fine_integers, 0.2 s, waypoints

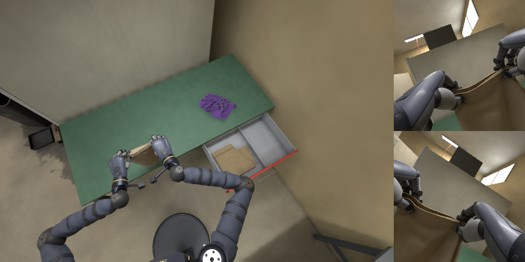R 614 -140 1333, 64 23 -73, 74 8 67, 0, tips 16 45 122, 22 59 127, 4 57 126, -13 49 122, -28 52 109. L 607 -10 1323, 66 -28 -70, -74 -9 -66, 0, tips 15 -37 126, 21 -52 126, 3 -51 127, -13 -47 121, -28 -49 109. Base. Camera 273 -229 2183, 35 -15 -92, -36 -93 1
61391,-13975,133261,16973,20077,8965,0,1556,4503,12182,2213,5873,12668,438,5690,12566,-1271,4942,12159,-2795,5177,10942,60739,-979,132275,-18513,18938,-10298,0,1507,-3706,12581,2140,-5248,12623,306,-5070,12679,-1296,-4707,12141,-2794,-4884,10932,0,0,0

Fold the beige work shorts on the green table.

61349,-13976,133342,16964,20078,8968,0,2078,7936,10015,1877,3117,11333,499,4393,11914,-1269,4924,12154,-2801,5170,10943,60703,-963,132322,-18522,18939,-10294,0,2213,-8536,9706,1833,-2658,11304,548,-3522,11796,-1289,-4767,12125,-2771,-4954,10930,0,0,0
